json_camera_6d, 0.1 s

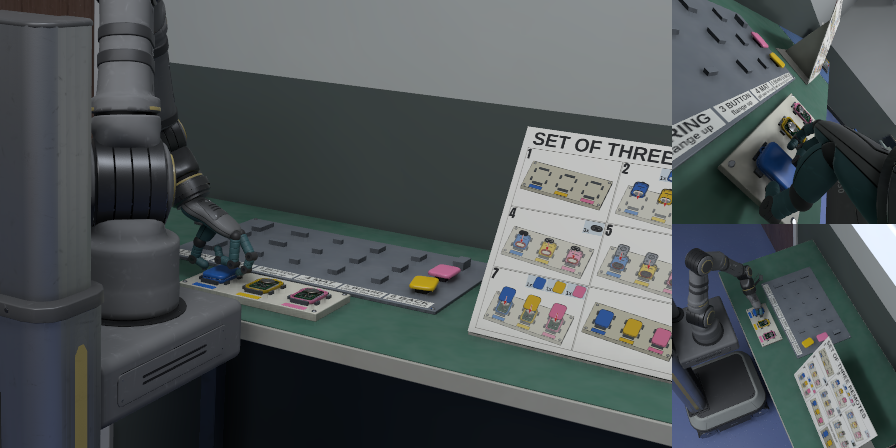R -167 73 1635, -6 97 26, 88 17 -44, 31, tips 13 9 91, 13 70 91, 5 37 61. Base. Camera 503, 6 -97 -25
{"arm": {"position": [-0.167, 0.073, 1.635], "rotation": [0.470, -0.200, 0.860, 0.881, 0.169, -0.442], "gripper": 0.031, "thumb": [0.013, 0.009, 0.091], "index": [0.013, 0.070, 0.091], "middle": [0.005, 0.037, 0.061]}, "base": [0.000, 0.000, 0.000]}

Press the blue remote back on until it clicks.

{"arm": {"position": [-0.166, 0.065, 1.632], "rotation": [0.470, -0.200, 0.860, 0.881, 0.169, -0.443], "gripper": 0.032, "thumb": [0.012, 0.008, 0.091], "index": [0.013, 0.070, 0.091], "middle": [0.005, 0.037, 0.062]}, "base": [0.000, 0.000, 0.000]}
